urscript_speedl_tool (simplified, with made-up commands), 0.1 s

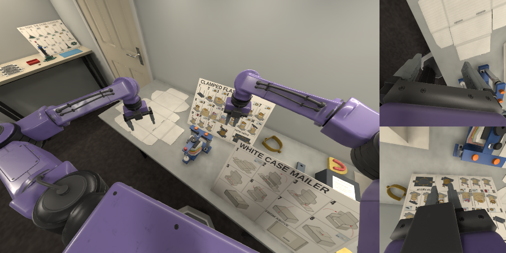R 192 452 380, 0 100 1, -96 -1 29, 25. L -235 491 402, 0 100 -1, 91 0 40, 94. Base. Head 23 52. Camera 671, 0 79 62, 100 0 0

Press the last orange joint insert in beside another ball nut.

right: speedl(in_tool([0.053, -0.200, -0.105, 0.01, 0.07, 0.48]), a=5)
right: rq_move(80)
left: speedl(in_tool([0.000, 0.000, 0.000, 0.00, 0.00, 0.00]), a=5)
left: rq_move(0)
set_base([0.000, 0.000, 0.00])
set_head([0.00, 0.00])
